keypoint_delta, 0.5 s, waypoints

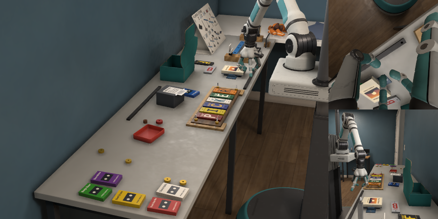R 482 994 2692, 0 100 0, -94 0 34, 30, tips 0 -23 133, 113 -37 129, 13 19 133, -14 18 133, -112 -36 129. Base. Camera 1078, 0 42 91, 100 1 0

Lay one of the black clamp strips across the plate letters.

R479563445t500500501i500500500m500500500r500500500l500500500 B500499500
